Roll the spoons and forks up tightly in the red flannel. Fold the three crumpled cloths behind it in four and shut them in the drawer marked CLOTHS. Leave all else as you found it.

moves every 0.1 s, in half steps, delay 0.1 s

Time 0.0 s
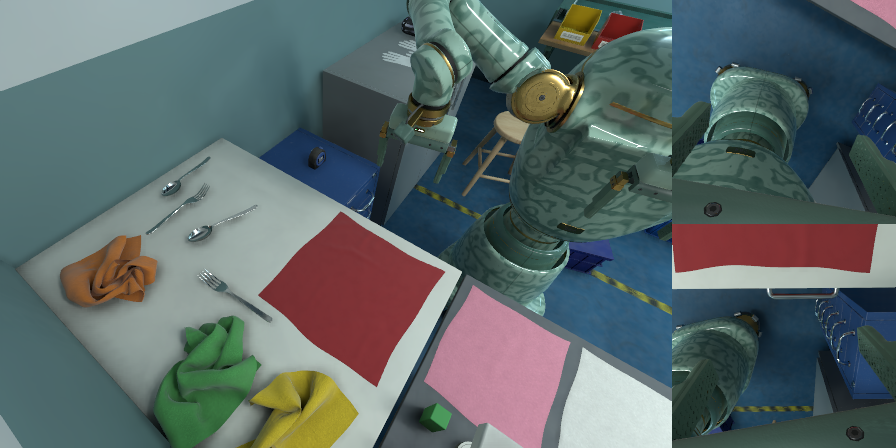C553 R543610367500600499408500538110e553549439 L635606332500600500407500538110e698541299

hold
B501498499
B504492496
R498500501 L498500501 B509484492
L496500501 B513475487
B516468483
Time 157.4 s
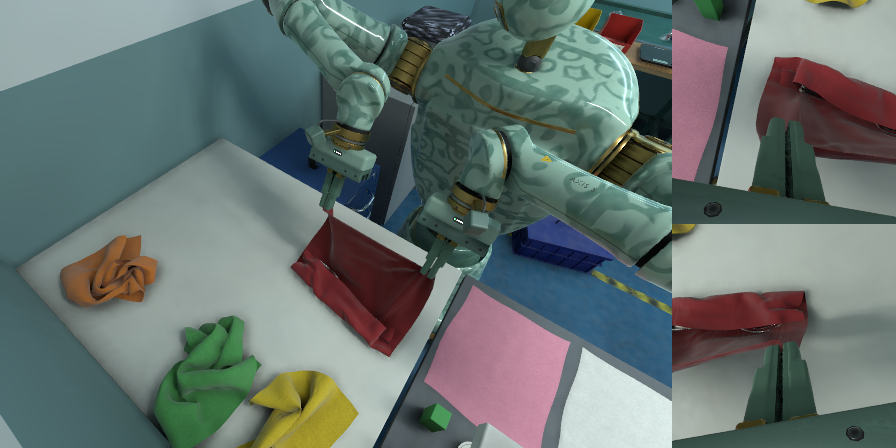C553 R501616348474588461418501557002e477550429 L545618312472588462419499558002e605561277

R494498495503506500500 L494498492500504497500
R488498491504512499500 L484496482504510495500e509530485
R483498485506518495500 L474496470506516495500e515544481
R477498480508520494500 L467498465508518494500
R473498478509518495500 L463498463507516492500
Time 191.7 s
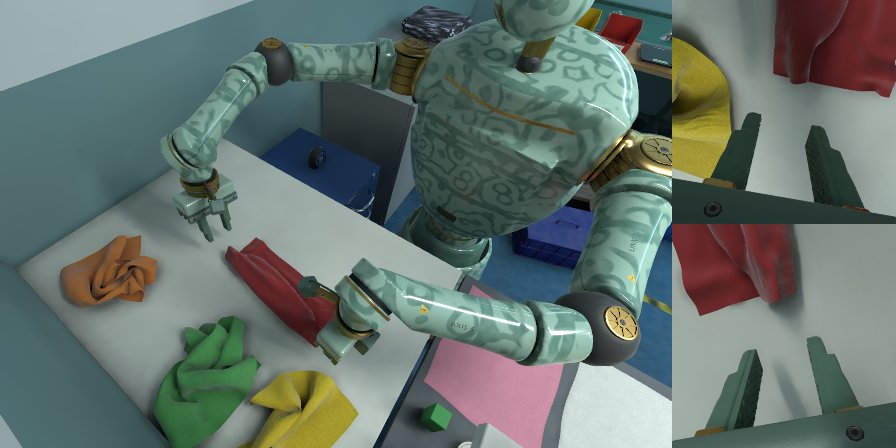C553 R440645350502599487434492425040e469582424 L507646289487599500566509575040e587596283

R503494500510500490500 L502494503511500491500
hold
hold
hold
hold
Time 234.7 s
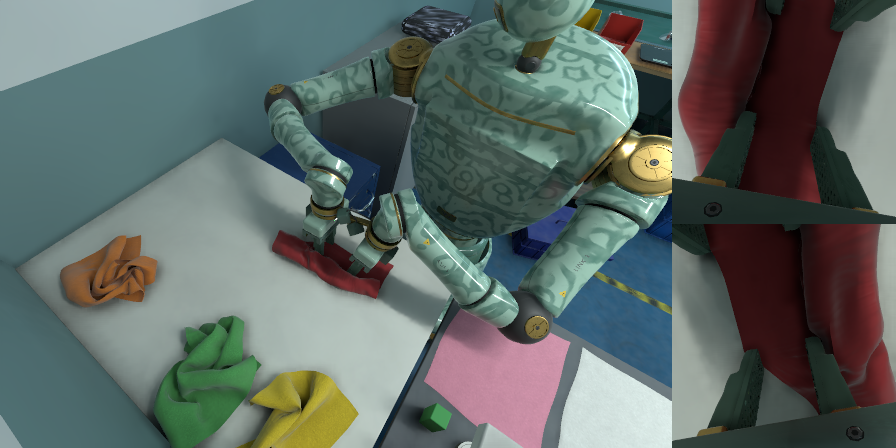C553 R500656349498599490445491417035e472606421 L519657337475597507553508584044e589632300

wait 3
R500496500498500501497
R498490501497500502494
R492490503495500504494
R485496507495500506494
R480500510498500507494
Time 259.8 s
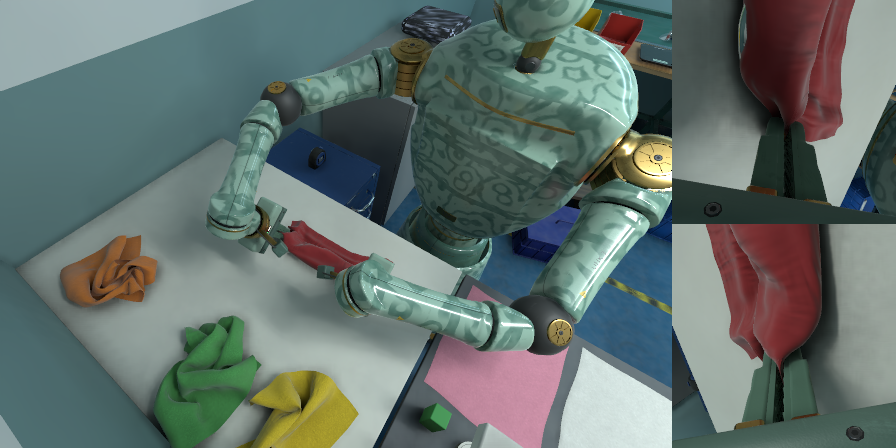C553 R476656359533585542456553428003e474596405 L529656327523585548544447572003e587620292

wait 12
R498496497497498502500 L500500497494500502500
R495490494492498506500 L498494494489500506500
R493486491485500509500 L497488490485500509500
R491482489481500512500 L495484486481498512500
R491482489480498513500 L495482486480498513500
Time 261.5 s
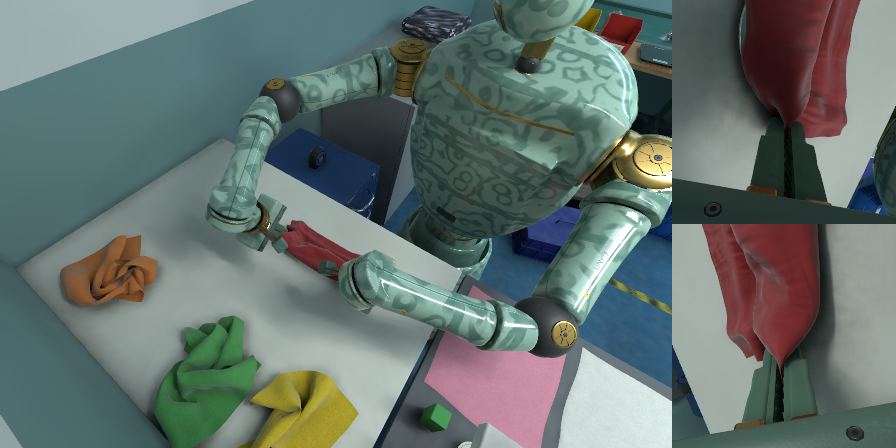C553 R474654357528589536454545424003e473596408 L528654325518589541547455576003e587619291

R493484491477498513500 L495484486480500513500
R494486492477500513500 L497486490479500512500
R494486492479500512500 L497486492479500512500e503496498
R495490494481500512500e496514528 L497488492481500512500
R498492497485500509500 L498492494483500511500
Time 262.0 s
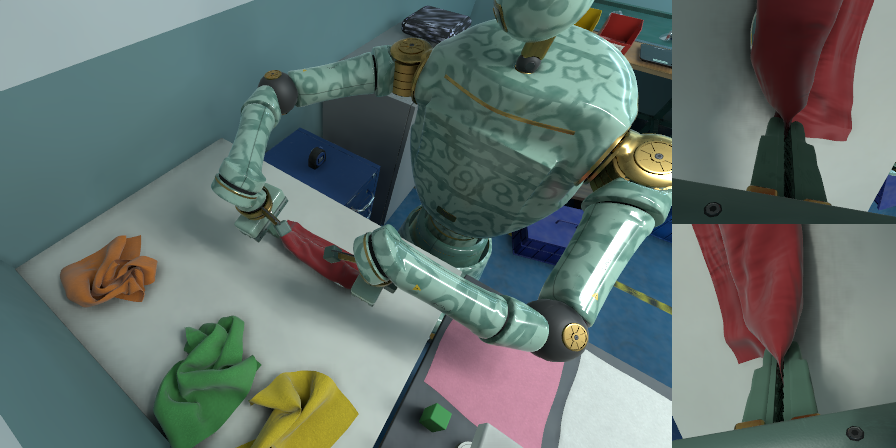C553 R472650354517597518450524417003e471596416 L527651322508597523550476583003e589616289

R498494497488500507500 L500494497486500508500
R499496498491500505500 L502494499491500505500
R502498499
R500498500498500501500 L502498499498500501500
R500498500
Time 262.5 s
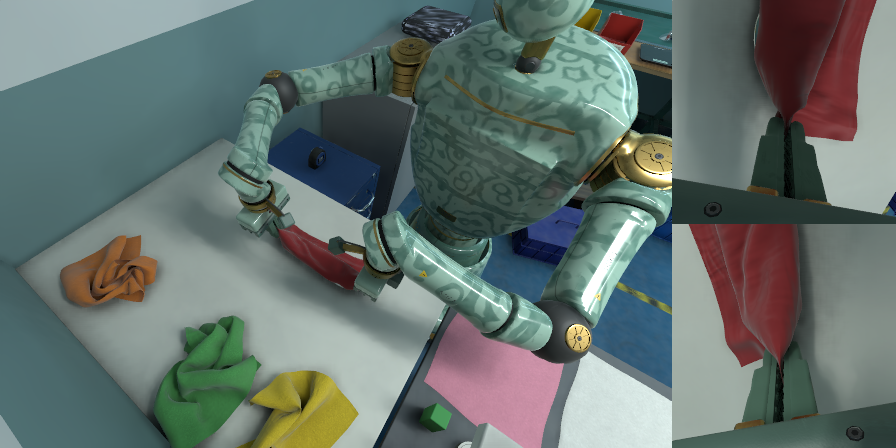C553 R472649354512599509449514415003e470598421 L526650321503599515551486585003e589616288

R501498502
hold
hold
R500498500491500505500 L499498498492500506500
R498496497483500511500 L499496496483500511500
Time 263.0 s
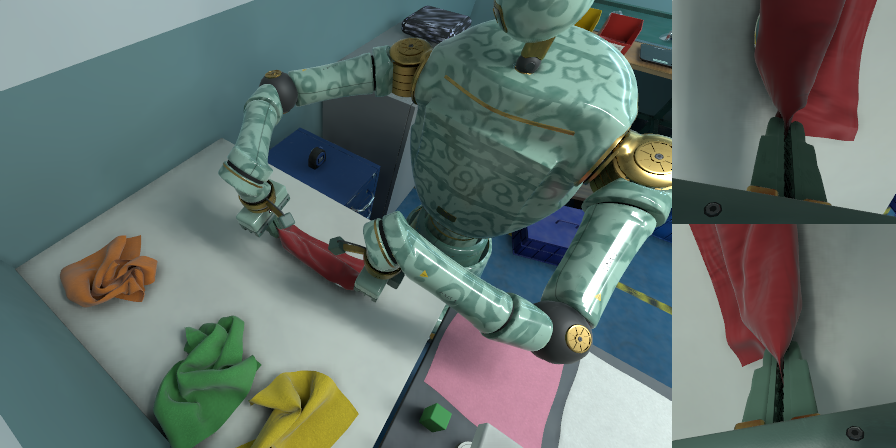C553 R472649353512599509449513415003e470598421 L526650321502599514551487585003e589616288

R496494498478500514500 L500496497477500513500
R496494498477500513500 L501496494477500513500
R498496497479500512500 L501496494478500514500
R498496497480500513500 L499496496480500513500
R499496498486500508500 L500496497488500507500
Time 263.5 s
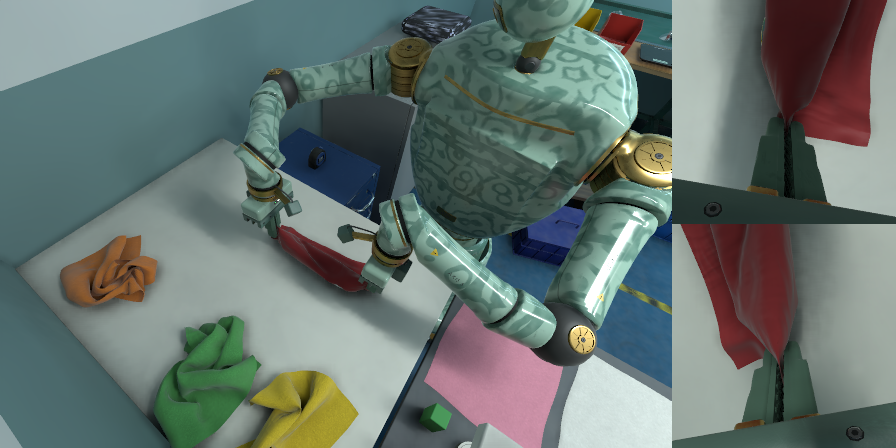C553 R470648353500599489449491415003e470601430 L526649320490599495551510585003e590615287

hold
hold
hold
hold
hold
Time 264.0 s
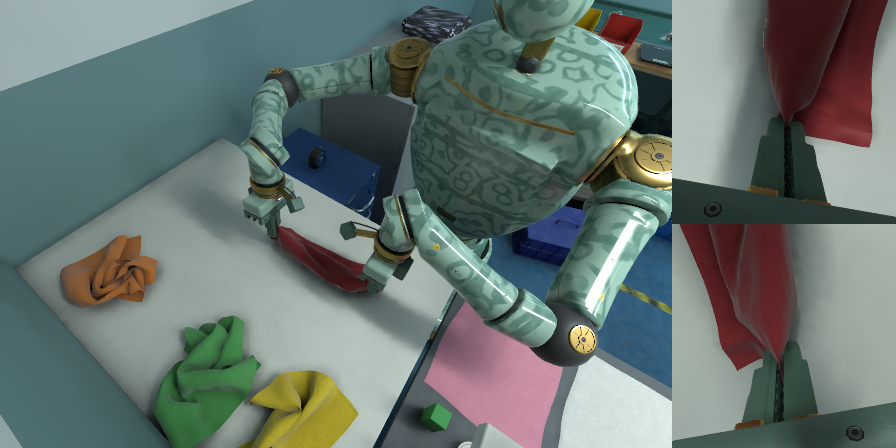C553 R470648352498599485449486415003e470602433 L526649319488599491551514585003e590615287

hold
hold
hold
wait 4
R500498500492500506500 L502498499491500507500e501508504
R499498498483500511500 L500498497481500512500
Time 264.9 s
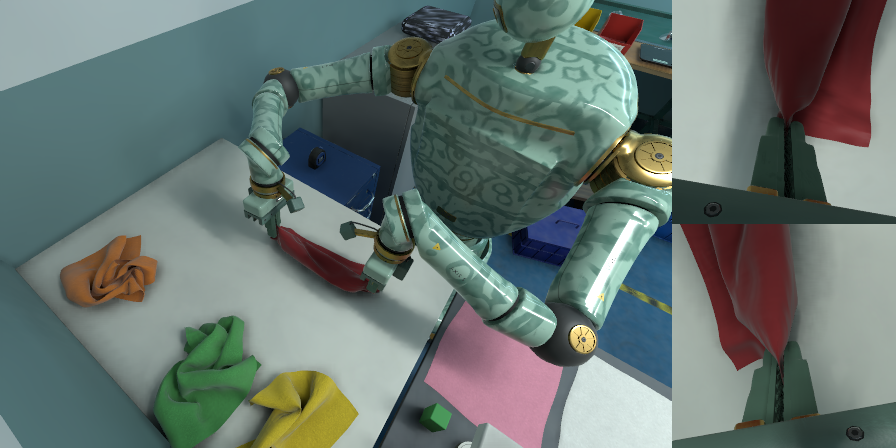C553 R470648352498599485449486415003e470602433 L526649319488599491551514585003e590615287

R497498500478500514500 L500498497477500513500
R496498498478500514500 L501496494477500513500
R498498497477500513500 L501496494478500514500
R498496497479500512500 L502498496480500513500
R497496500486500508500 L502498499488500507500
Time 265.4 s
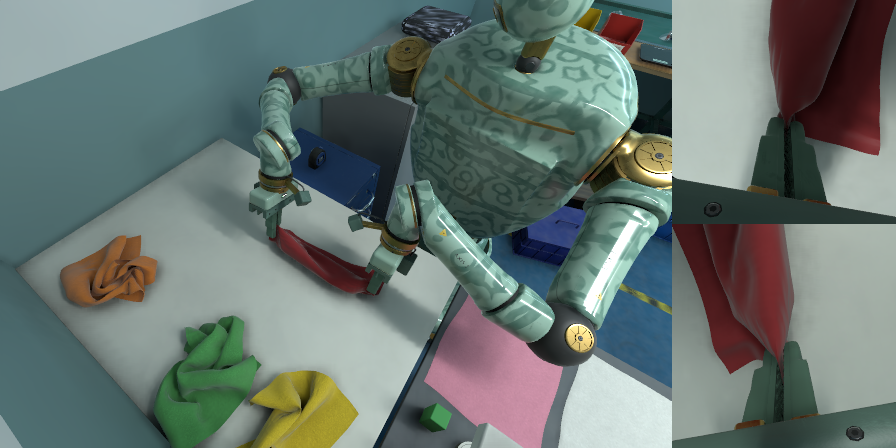C553 R469648352487594468452466419003e472606441 L526648318477594473548535580003e590616287

hold
hold
hold
hold
hold
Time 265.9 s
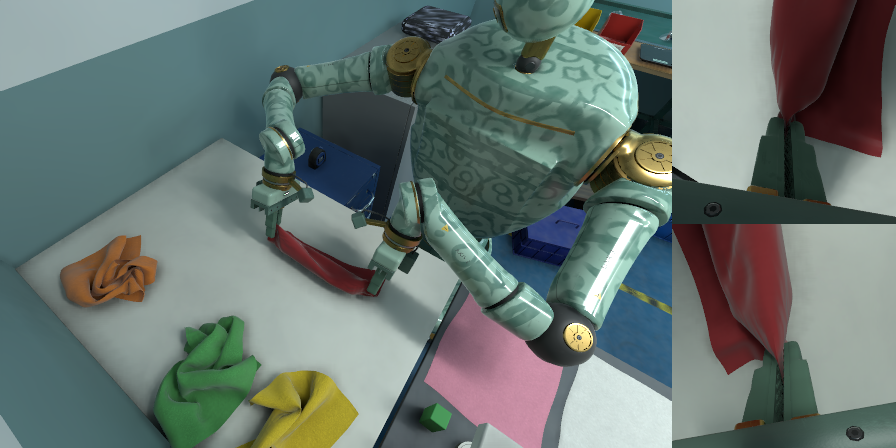C553 R469647351484591462453459422003e473606444 L526648318474591468547541578003e590616287

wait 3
R500498500495500504500 L500498500495500504500
R500498500489500506500 L500498497489500506500
R499498498486500508500 L500498497485498509500
R498498497483500511500 L499498496481498512500e495482496
R498498497480500513500 L501498494480500513500
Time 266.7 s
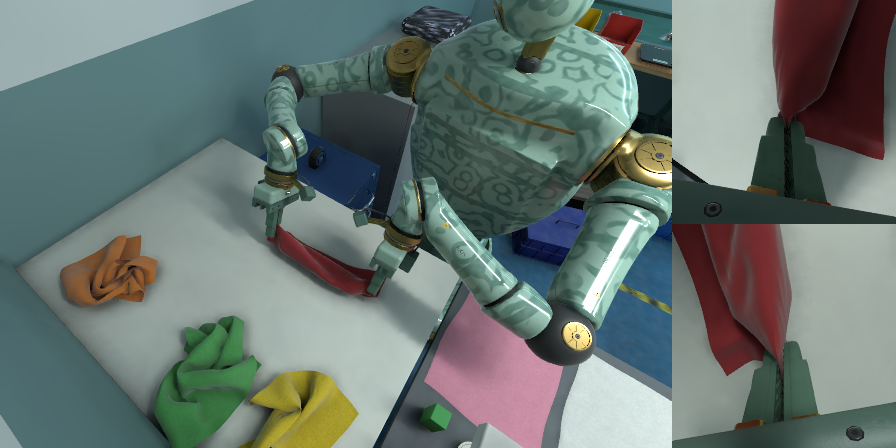C553 R469647351480588457455453424003e473607447 L526648317471588462545547576003e590615287

R496498498479500512500 L501496494479500512500
R496498498480500510500 L500498497481500512500
R498498497485500509500 L499498496485500509500
R499498498489500509500 L500498497489500506500e494494499
R500498500492500506500 L502498499491500505500e493486498
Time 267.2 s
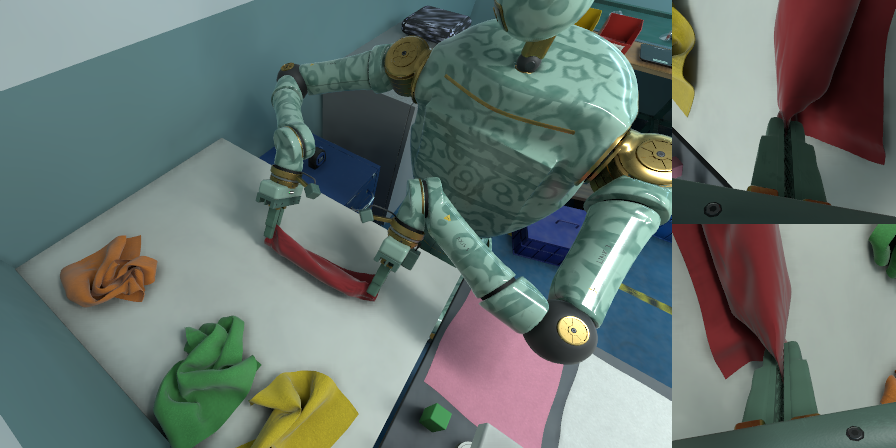C553 R468647350472577443460437434003e476609454 L525648316462577448539564566003e589613287

hold
hold
hold
hold
L500498500
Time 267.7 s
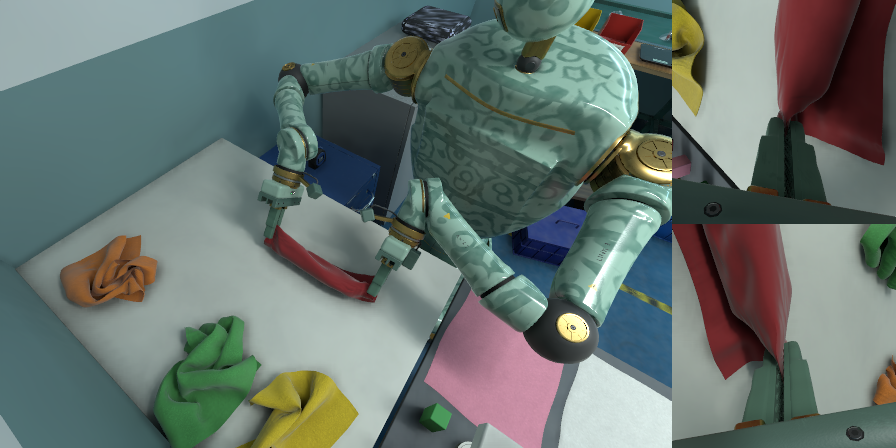C553 R468647350470575440462434436003e476609455 L525648316461574446538567564003e588612287

R500498500498500501500
R500498500497500502500 L502498499497500502500
R500496500492500503500 L500498497494500505500e496488498
R499496498488500507500 L500496497488500507500e489476499
R498496497481500512500 L499494496481500512500e484474502
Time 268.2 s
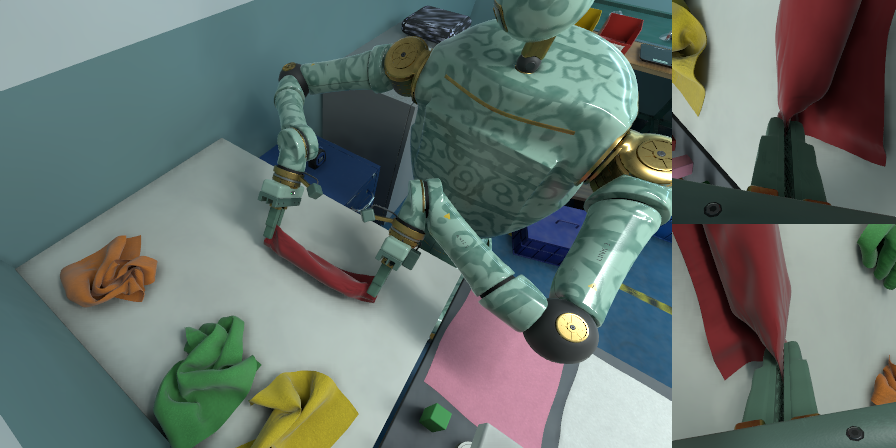C553 R467647350469573439463431438003e477610456 L525648316460572444537569562003e588611287

R496496495477500513500 L498496494478500514500
R496496495477500513500 L498498494477500513500e479476509
R496496495477500516500 L499496496477498513500e471462512
R498496497477500516500 L499496496477498513500e468460515
R499498496477500513500 L499498496477500513500e471466518
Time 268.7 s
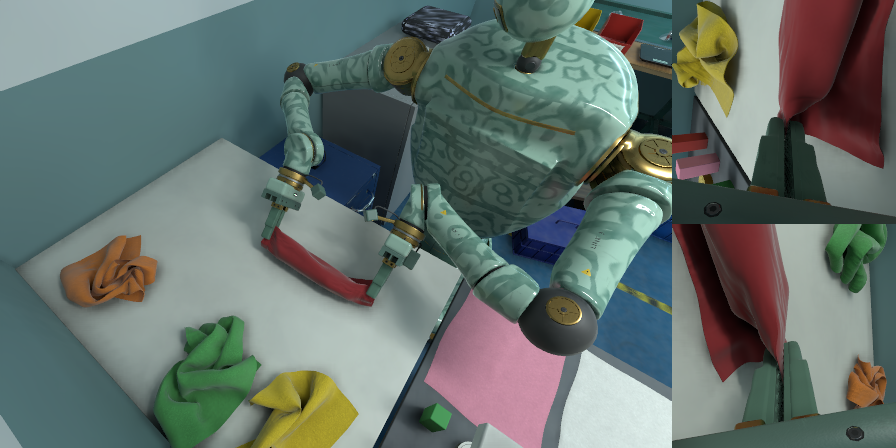C553 R466646349462556426471417452003e480612462 L524647314452556432528583548003e582604289

R499498496480500510500 L499500496481500512500e473474518
R500498497483500511500 L499498496485498509500e478480517
R502498499488500507500 L500500497488498507500e479482516
R500498500492500506500 L500498497491500505500
L502498499
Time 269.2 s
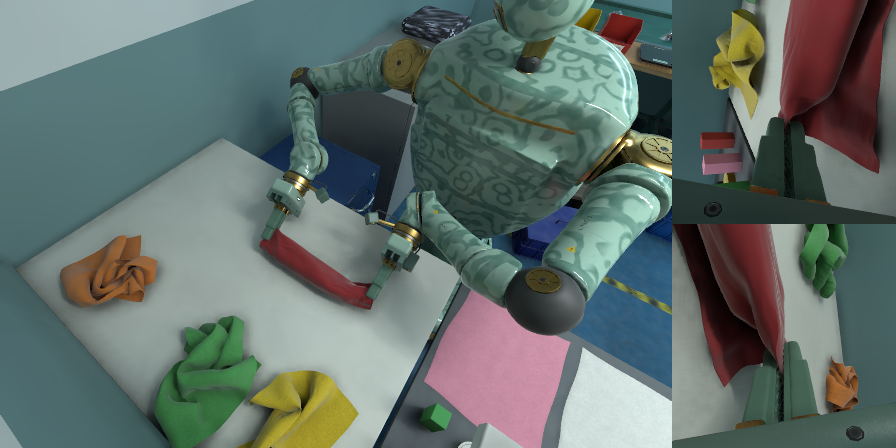C553 R466646348458540419479408466003e483616465 L524647313448539424520592534003e576597293

R500498500
hold
hold
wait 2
R501504502502500499500 L501506502503500500500
R501512502505500496500 L501512502506500498500
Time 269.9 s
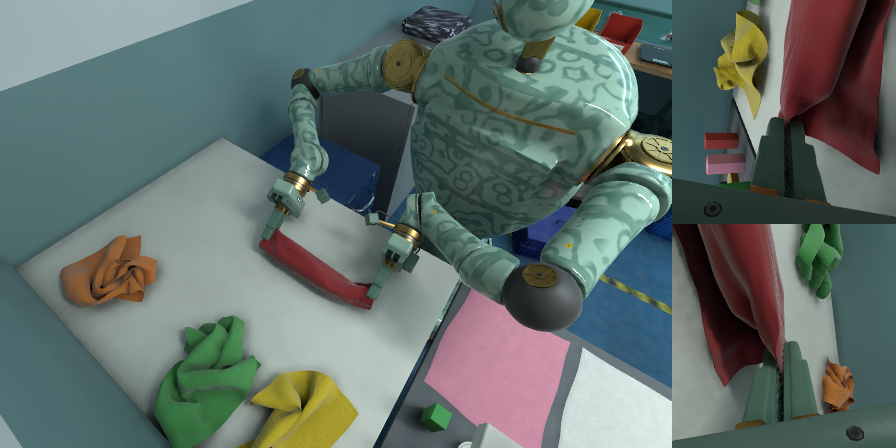C553 R466646348457538418481408467003e484617465 L524647313448537423519593532003e575597294

R501514502508500494500 L501514502508500497500
R504514502509500495500 L501514504508500494500
R504514502509502495500 L501514504508500494500
R504512502506500495500 L501512504508500497500
R504508502505500496500 L501508502506500498500
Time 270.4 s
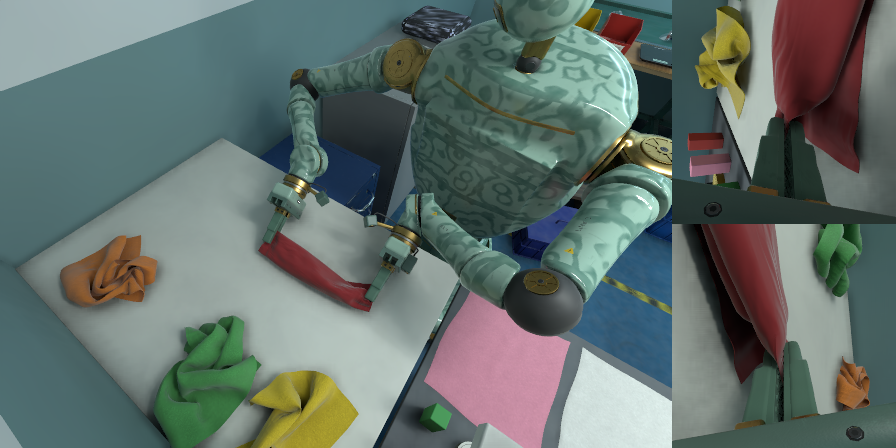C553 R466650348459545421477411461003e483617464 L524651314449544426523590538003e577599293

hold
hold
hold
hold
L500498500500500500510
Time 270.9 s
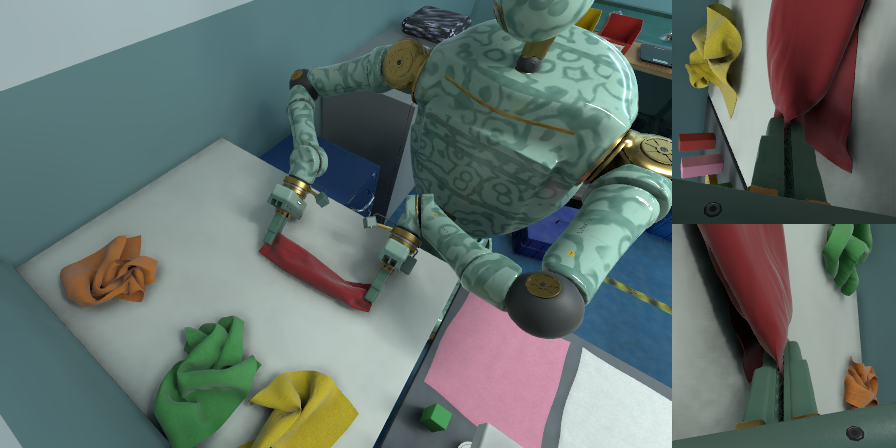C553 R467651348459547422475412460003e483617463 L524652314450547427524588540003e577600292

L500498500500500500505
hold
L500496497500500500505
L500494497500500500511
L499492498
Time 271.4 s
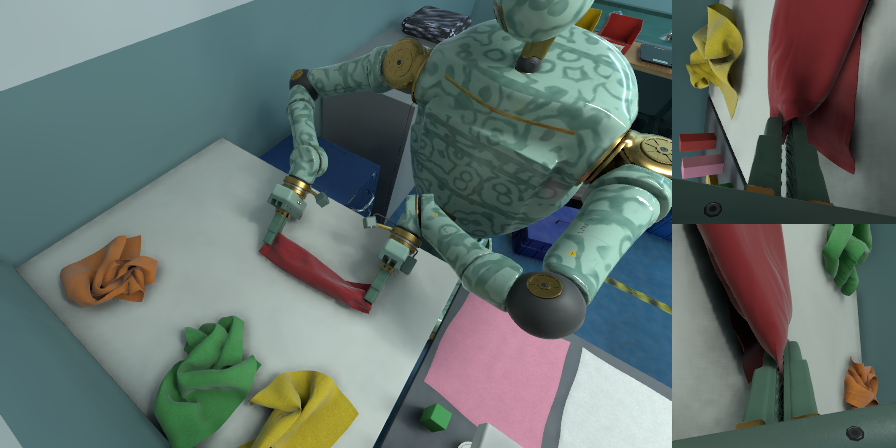C553 R467651348459547422475412460003e483617463 L524652313450547427524588540006e577600292

hold
L500496500
L502498499
hold
hold
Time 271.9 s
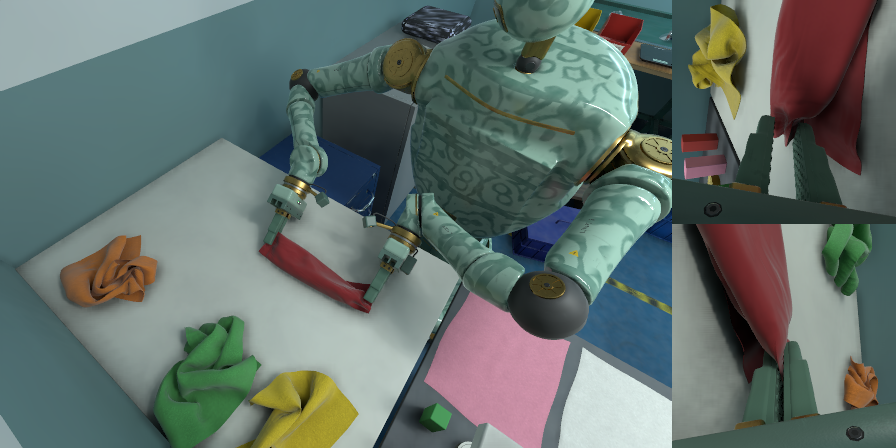C553 R467651348459547422475412460003e483617463 L523651313450547427524588540017e578599292

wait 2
L511498494
L523498487
L535496480502500499500
L541492481505498496497
L536488487515498491500e529476472
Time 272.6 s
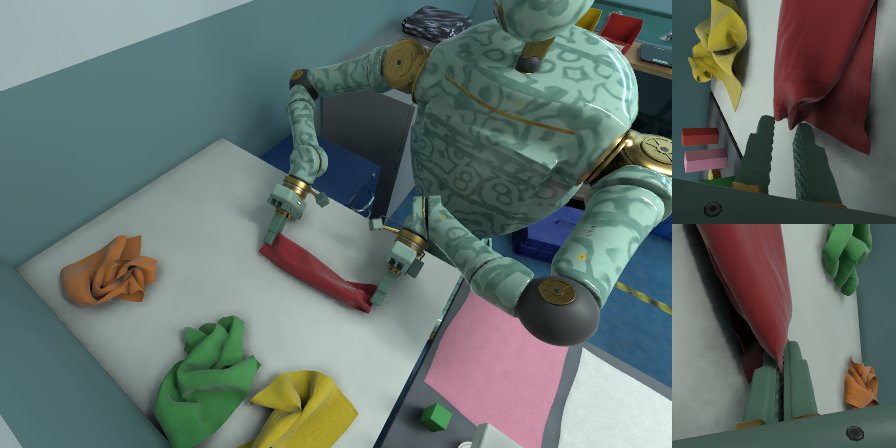C553 R467651348459547422475412460003e483617463 L528651311450548428524588541017e581598289

L527486499526498485500
L518486507531498484500
L515488509532498483496
L512490509532498483500
L511492511532498483500
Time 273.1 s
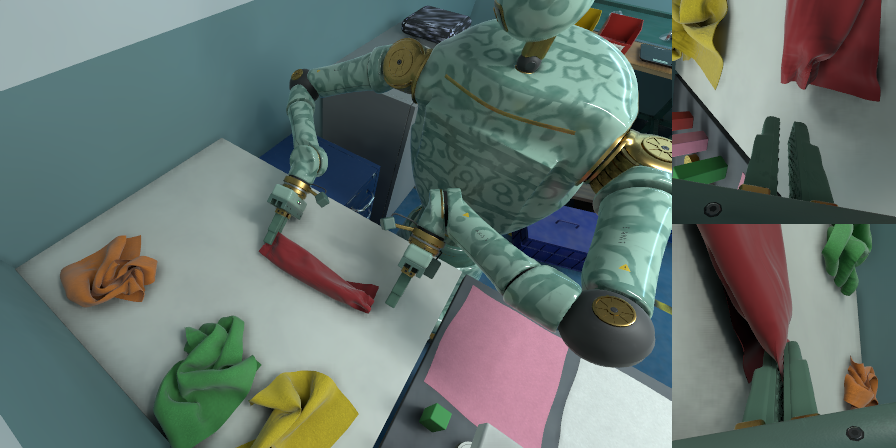C553 R467651348459547422475412460003e483617463 L534647310458568440533573559009e589593281

L510494513531500481500
L506498518531502481497
L501504524531502481500
L495508529530502480495
L491508530527502482500
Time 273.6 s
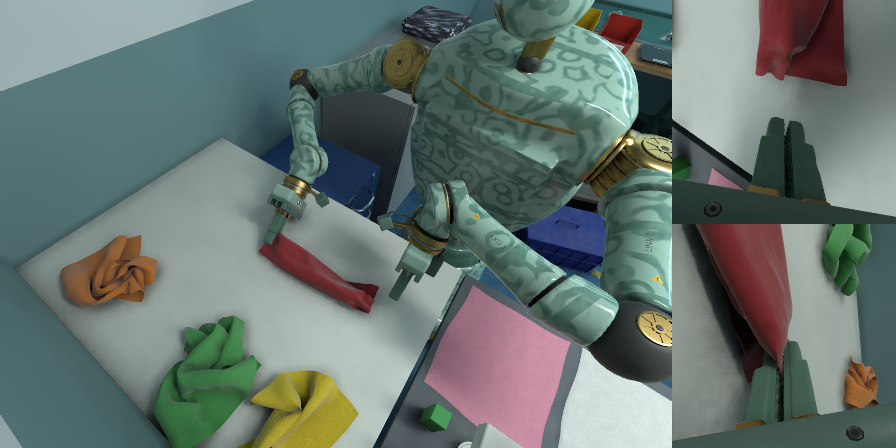C553 R467651348459547422475412460003e483617463 L536647315472588463544547577003e595592278

L491508530523502484500
L493508523517500489500
L493506518512500493500
L497504510506500495500
hold
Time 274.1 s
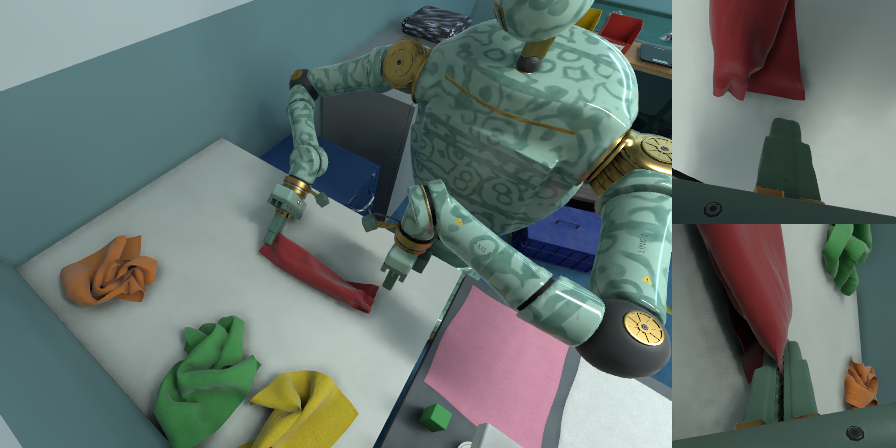C553 R467651348459547422475412460003e483617463 L534649321483597480549526583000e592595279

hold
hold
hold
L490506503
L479514506499500498500
L478520507
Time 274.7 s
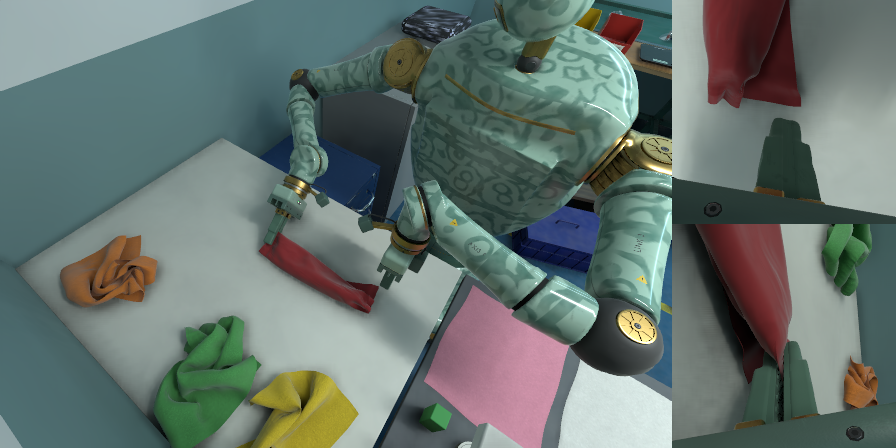C553 R467651348459547422475412460003e483617463 L532650322484597481550524583000e591595280

L478524504499500498500
L483526501e490528513
L487526500
L493516501
hold
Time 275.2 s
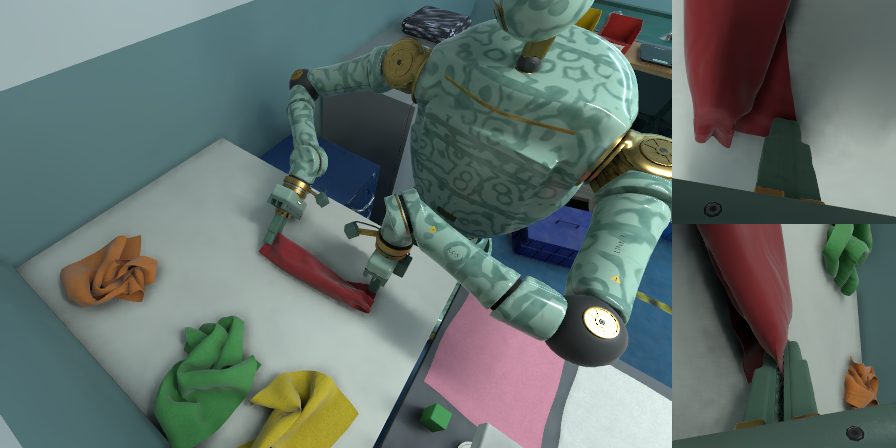C553 R467651348459547422475412460003e483617463 L527657322486597480550524583000e587601284

hold
hold
L498502491
L497502482
L494502479
L494502479
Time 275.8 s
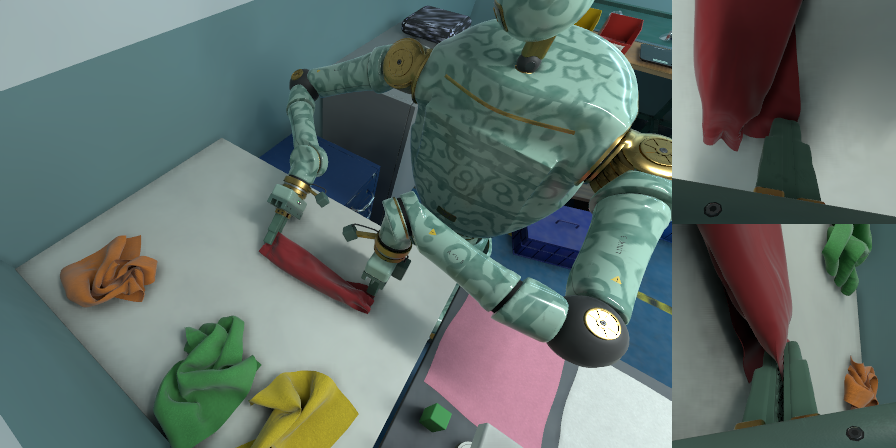C553 R467651348459547422475412460003e483617463 L527657320486597480550524583000e588601283

L492502481
L494502482
L496502488
hold
hold
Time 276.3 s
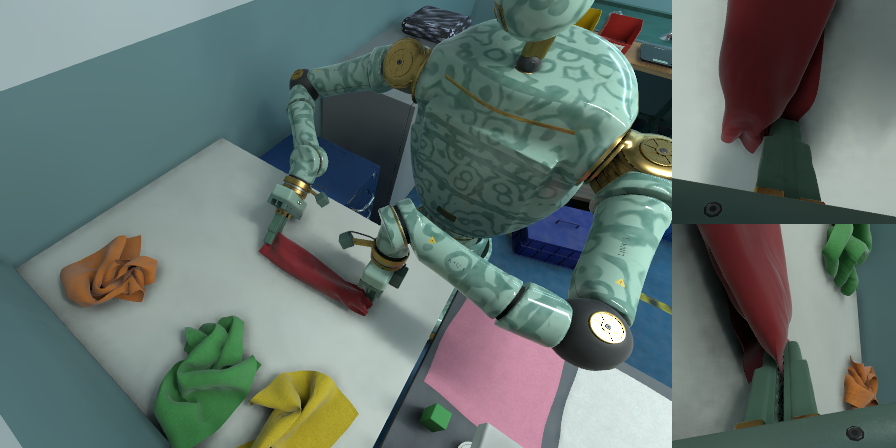C553 R467651348459547422475412460003e483617463 L525657316486597480550524583000e589602283

hold
R500498500 L504488499
R497498500 L507472499500500500510
R485498507502500499500 L511456491501492502506
R471498515506500498500 L512450483505484504508
R456498522509500495500 L512456476508476504500
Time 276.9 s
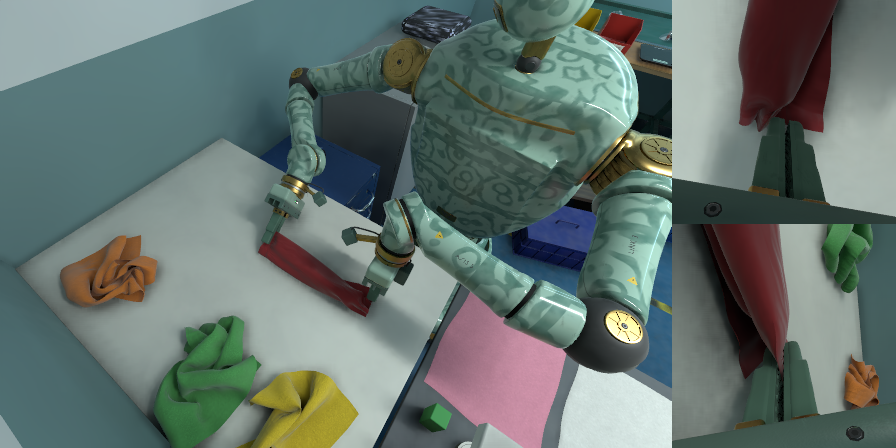C553 R465651349460548422475413459003e482616463 L526650315486597481547524585002e590598281

R447498526511500494500 L509466473511470504504
R441498528512500493500 L506474472512468506500
R442498530512502493500 L505480471511466507504
R444498529512502493500 L504482472511466507500
R444500529512500493500 L502484473509466508504e521500488
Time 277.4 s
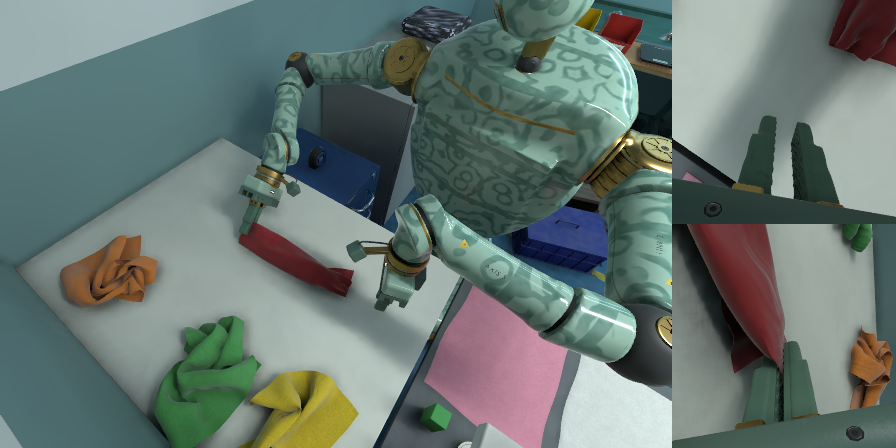C553 R450651356462558428470419450003e480607466 L528643308485598486520517597014e596591277

R444498529511500491500 L502488473509468511500
R442498530511500491500 L502490473507468509504
R443498531514502492500 L499490473507468509500
R445500530514502492500 L496490472506468511505
R445498530512500493500 L494492472504468512500
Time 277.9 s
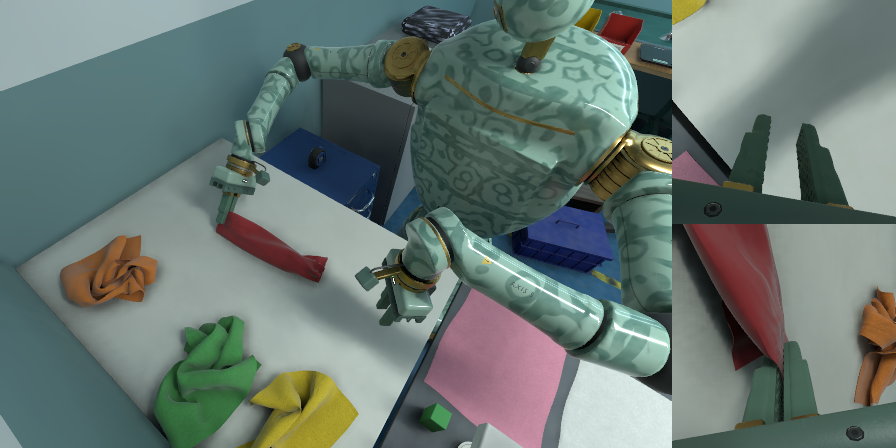C553 R435651363467569435464427441003e479602466 L528640301480597488489510599027e602591274

R445498530512502493500 L492492471503468513504
R445498533514502492500 L492494471501468512500
R445498533514502492500 L491494469501468512504
R443498531514504492500 L490494467501468512500
R446498532514504492500 L488494469500468513505
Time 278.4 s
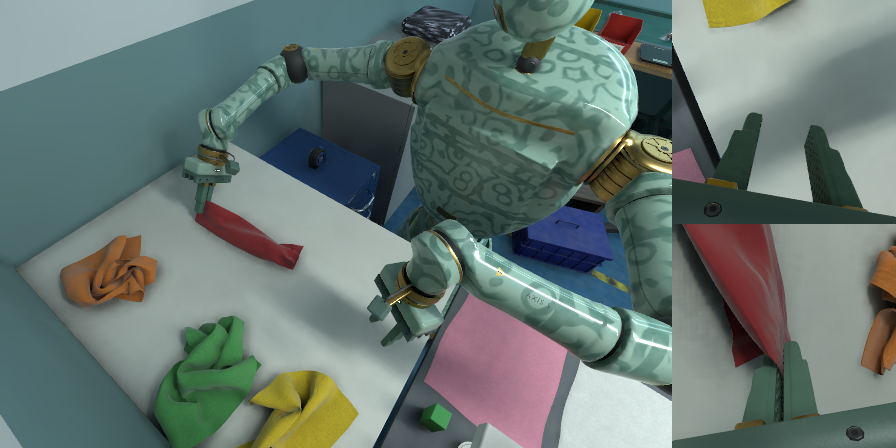C553 R420651371472578444458438434003e477601462 L526638292473595483459505591035e606591272

R446498532514504492500 L487496467499468511500
R445498533514504492500 L485496468497470512503
R452498530512504493500 L486498473496474511500
R460498526511502494500 L487498477496476508500
R469498519508502497500 L489498483498482507500
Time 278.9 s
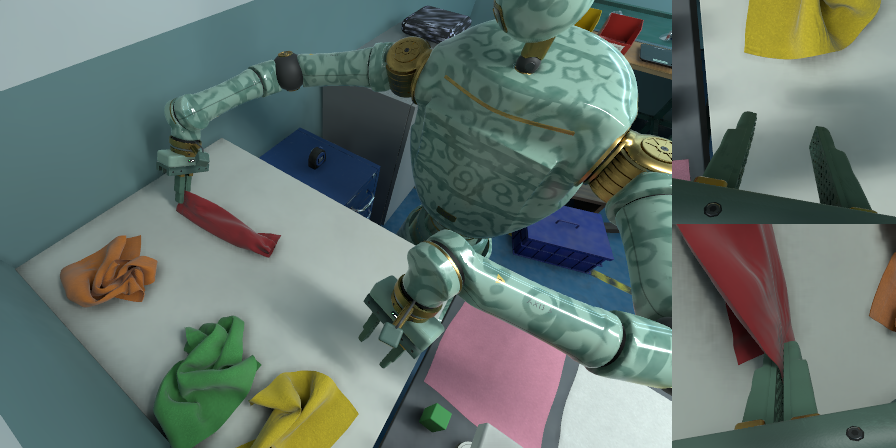C553 R406651379477586455452450428003e473601453 L522638284470592474436501577043e606590272

R478498514506502498500 L493498488498488504500
R489498509504502499500 L497498492500494503500
hold
hold
hold
hold
